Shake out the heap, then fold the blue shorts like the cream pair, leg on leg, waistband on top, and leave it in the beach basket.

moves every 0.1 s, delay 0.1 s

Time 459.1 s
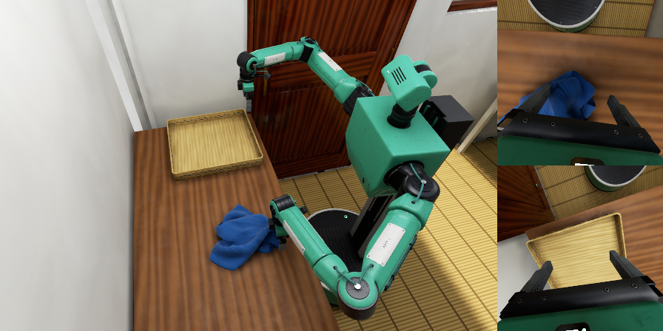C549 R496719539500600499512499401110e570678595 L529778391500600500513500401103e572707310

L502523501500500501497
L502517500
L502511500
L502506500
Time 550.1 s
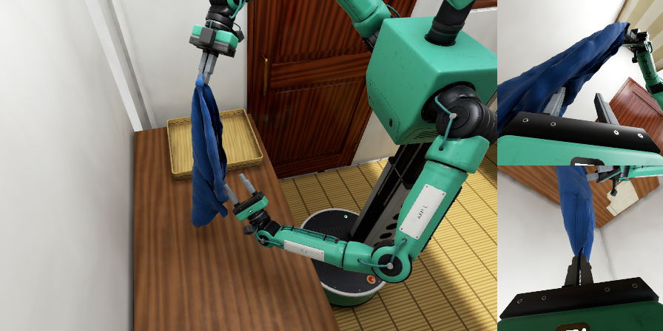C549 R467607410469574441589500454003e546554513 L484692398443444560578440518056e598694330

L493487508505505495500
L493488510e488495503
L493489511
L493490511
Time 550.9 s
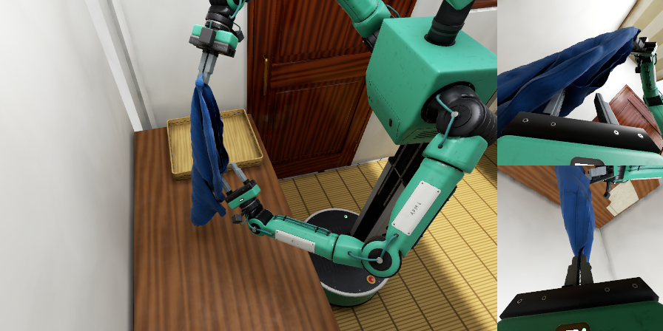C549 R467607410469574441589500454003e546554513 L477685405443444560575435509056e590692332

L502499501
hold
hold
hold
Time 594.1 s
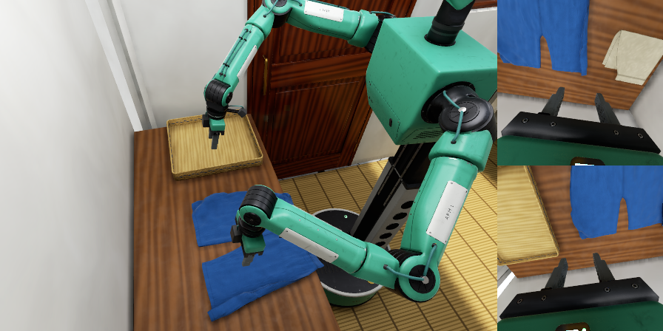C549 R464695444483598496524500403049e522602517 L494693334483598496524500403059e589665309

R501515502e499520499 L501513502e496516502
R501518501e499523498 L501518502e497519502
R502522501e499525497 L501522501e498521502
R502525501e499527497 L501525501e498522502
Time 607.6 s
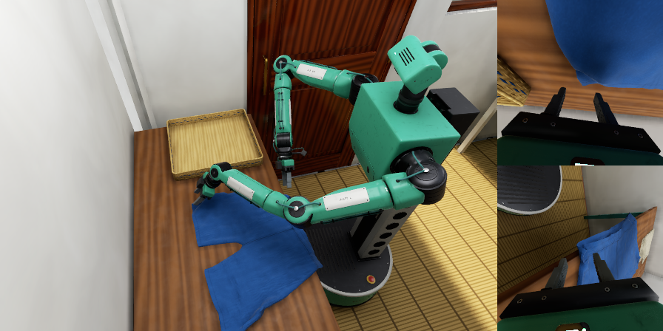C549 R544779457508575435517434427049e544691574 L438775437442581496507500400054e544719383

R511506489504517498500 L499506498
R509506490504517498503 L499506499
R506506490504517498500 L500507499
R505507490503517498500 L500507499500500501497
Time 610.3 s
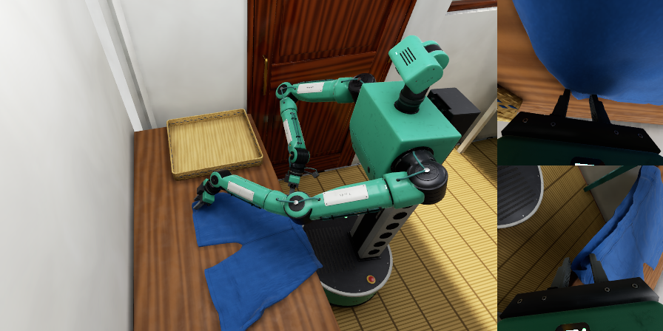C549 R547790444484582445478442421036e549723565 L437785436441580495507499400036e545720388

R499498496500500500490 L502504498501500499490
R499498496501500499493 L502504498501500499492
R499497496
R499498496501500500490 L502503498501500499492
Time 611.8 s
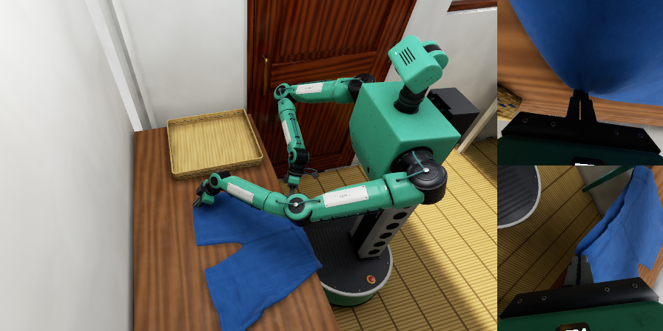C549 R546787441484582444478442421004e547722562 L437785435441581496507500400004e545720386

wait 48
R501495499501499500500 L502495496500499499500
R501490498502498500500 L503485495
R502485497503497500500e487485493 L503473494501499498500
R503481496504496500500 L503464494501499498500
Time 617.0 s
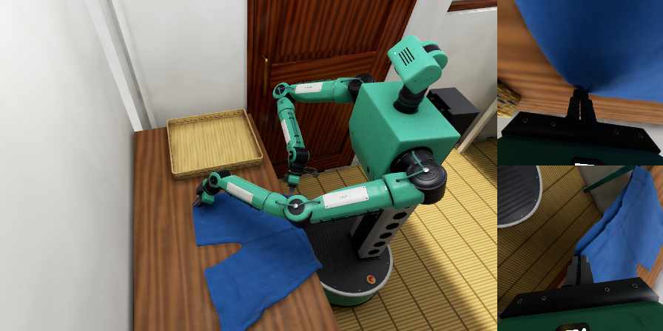C549 R546784441486583446480444419004e544719561 L437780434443582496508500400004e544718382

R503478495505495500500 L504458490501498498500
R503476492505494500500 L506454488502498498500
R504475490505494500500 L507454483502498497500
R505476489505494500500 L507456480502498497500e498485478
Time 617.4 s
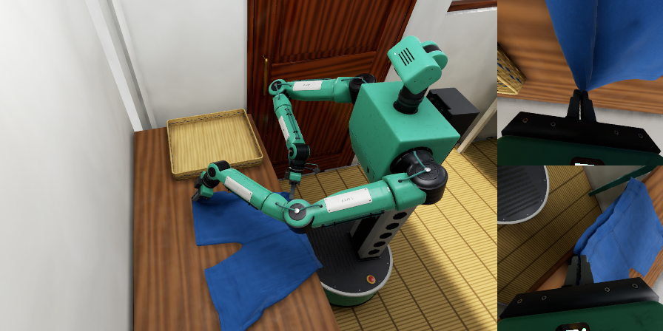C549 R547774438490587451487450414004e537712555 L439762429446584496511502401004e542710373

R506478488506494499500 L508458477501498497500e501487477
R506479487506494499500 L510460474501498497500
R506480485505494500500 L511463472501498497500
R507481484505494500500 L512465469502498497500
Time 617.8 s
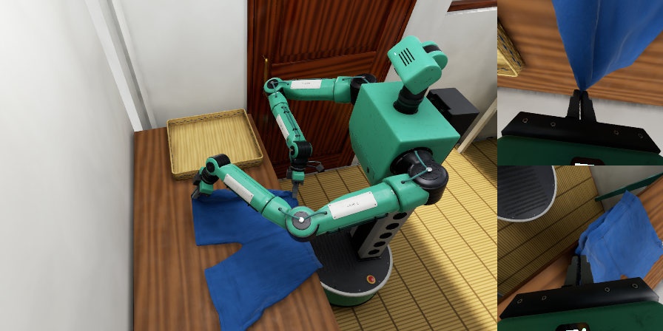C549 R549766433495590457494457410004e531705546 L443746419449586496514503401004e543704361

R507483482505494500500e485482471 L513468467502498497500
R507484481505494500500 L513469465502498498500
R508486481505494500500 L513473464501498497500
R509487481505494499500 L514476462501499497500
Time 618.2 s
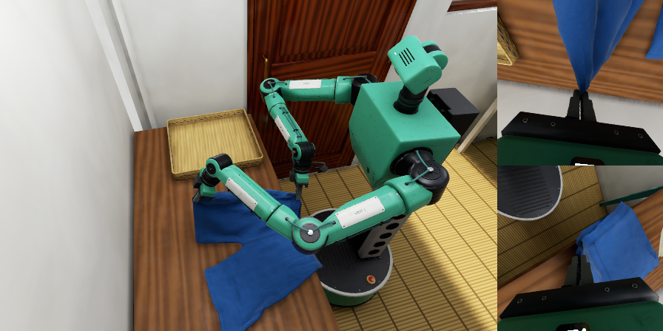C549 R552759425498593464502464407004e525698533 L448734404453588497517505402004e546699348

R509488480505494499500 L515479461501499497500
R508490479505494500500 L516483459502498497500
R508492478505494500500 L516486458502498497500e514498473
R509494478505494500500 L515489458501498497500e516500474
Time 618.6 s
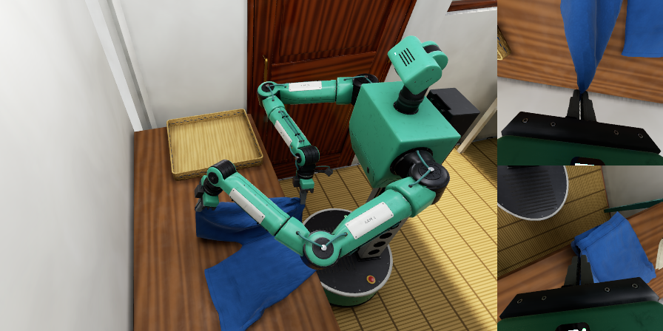C549 R555755416502596471510471405004e522695519 L454726387456590498519507402004e552697335

R509496480505495500500 L515493462501498498500e515501477
R507497483504495500500 L513495467501498498500
R505498491 L508498481
L503498495
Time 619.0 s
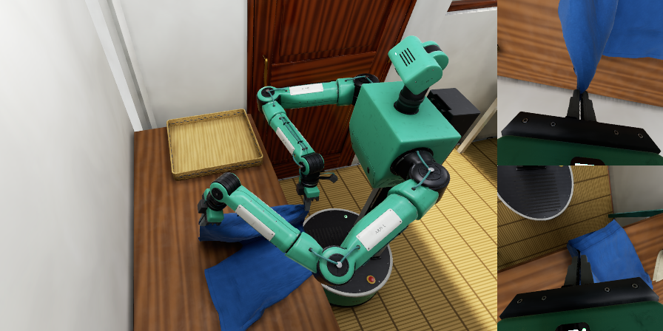C549 R558754409503597477516476404004e521693508 L459725374459591499521508403004e558697326

R501499502
hold
hold
hold
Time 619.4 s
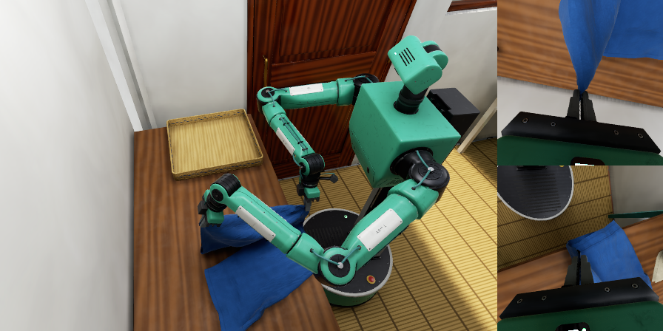C549 R557754409504597476516476404004e521693508 L459725374459591498521508403004e558697327

hold
R502499502
hold
hold
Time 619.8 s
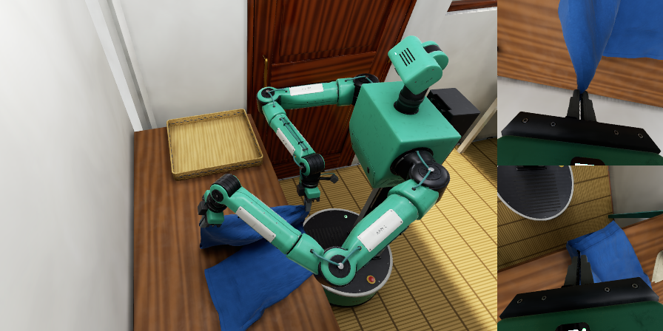C549 R558754409504597476516476404004e521693508 L459725374459591498521508403004e558697326

hold
hold
hold
hold
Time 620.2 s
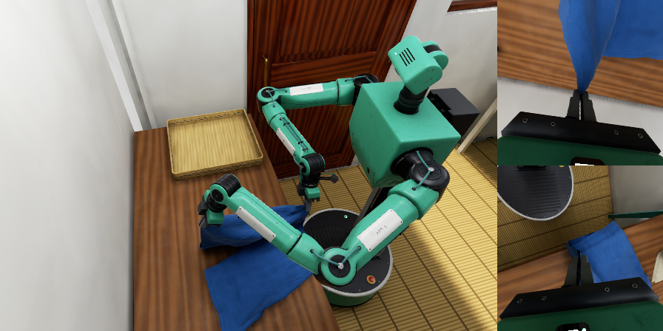C549 R558754409504597476516476404004e521693508 L459725374459591498521508403004e558697326

hold
hold
hold
hold
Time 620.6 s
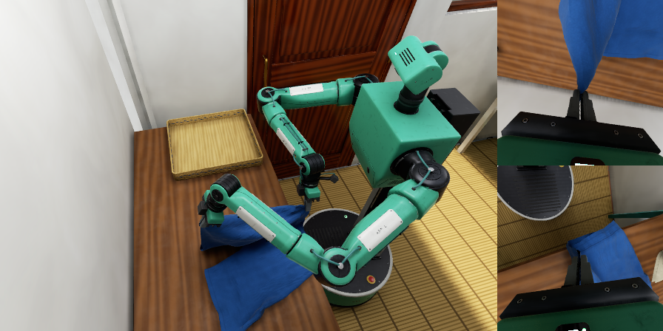C549 R558754409504597476516476404004e521693509 L459725374459591498521508403004e558697326

hold
hold
hold
hold
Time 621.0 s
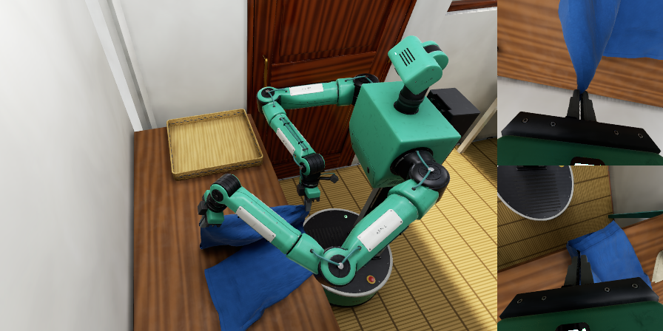C549 R558754409504597476516476404004e521693509 L459725374459591498521508403004e558697326

hold
hold
hold
hold
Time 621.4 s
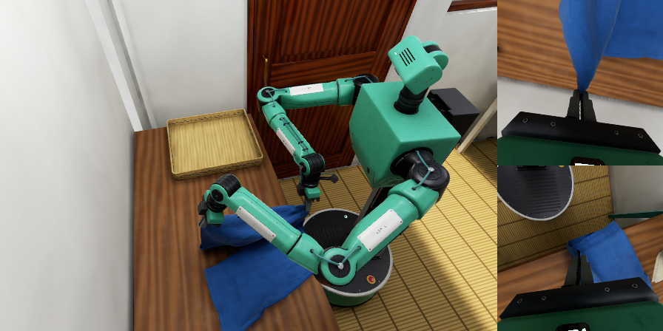C549 R558754409504597476516476404004e521693509 L459725374459591498521508403004e558697326

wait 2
R501494500 L501490500
R502489499500499500500 L501481498501499500500
R503485495501497500500 L502476492502498500500
R505485492501496500500 L504480486503498500500
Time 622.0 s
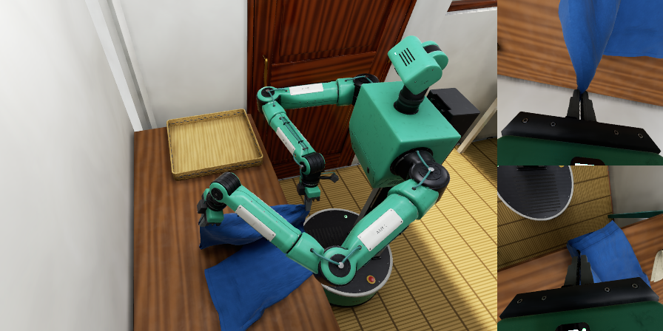C549 R558751409504597476517476404004e521691507 L459720373459591499522509403004e558694326

R506489487501496501500 L506487475504497500500
R506496483501495501500 L507498468505497500500
R508504481501494501500 L508512462505496500500
R508510481501494501500e503502476 L509523462505496501500
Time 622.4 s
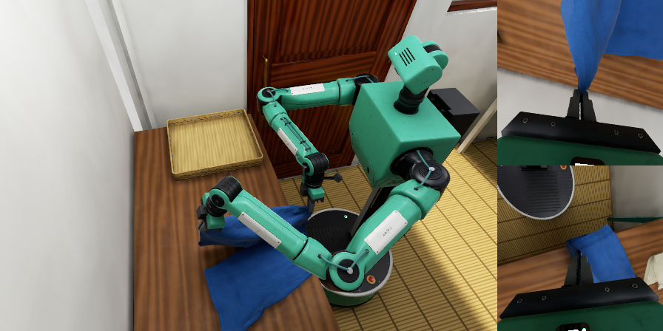C549 R560748403505598478523478405004e521689499 L461717362459591503526515405004e564694319

R508514482501494501500 L510529464505496501500
R508515482501495500500 L511530466505496500500
R508517483501495500500 L511531468505496500500
R508518483501495501500 L511532468505496500500
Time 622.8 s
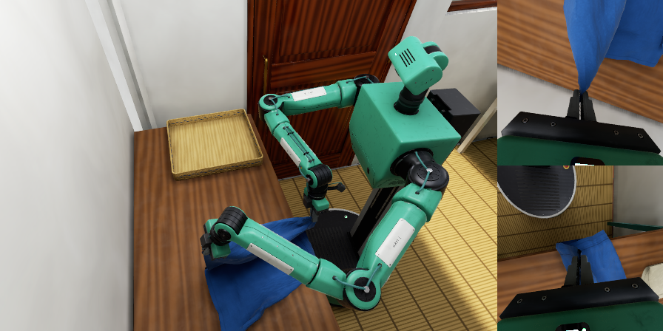C549 R563753395505598481530480407004e523691491 L464728348458591507531521407004e572700312

R508519483502494501500 L512533468505497500500
R507519483501494501500 L512532469505497500500
R507520484501495501500 L512532470505497501500
R507521485501495501500 L511532470504496501500
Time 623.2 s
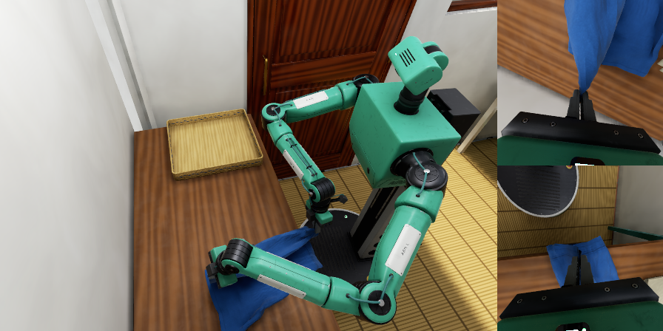C549 R565762388506598483538482409004e526695482 L468742335458590511535528411004e581705306

R507520485501495500500 L511533471504496500500
R507520486501495500500 L511532473504497500500
R507519487501496501500 L511531473504497500500
R506518487501496501500e509507483 L511530474504497500500
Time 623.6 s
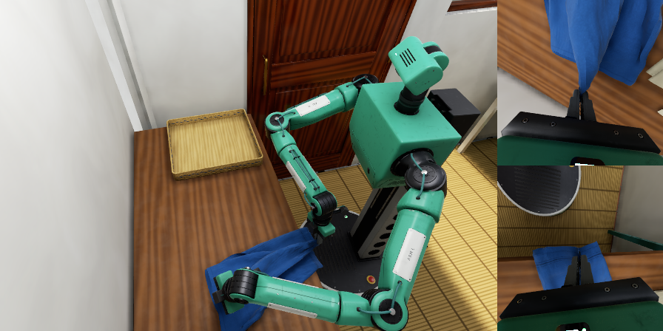C549 R568772380507599486545484412004e530702472 L473758320456589515540534415004e591711302

R505517488501495501500 L510529475504497501500
R505515488500495501500 L510528476504497501500
R505514490500496501500 L510526478504497500500
R504512491501496500500 L509523480503497500500
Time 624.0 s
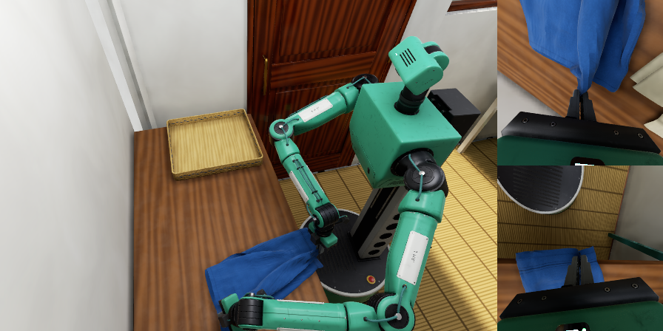C549 R570778375506599488550486415004e533704467 L477769311455587519543539418004e594714302

R504510493501496500500 L508520482503497500500
R504509494500497501500 L507518484503497500500
R504509495500498501500 L506516487502498500500
R503508496500498500500 L505514490502499500500
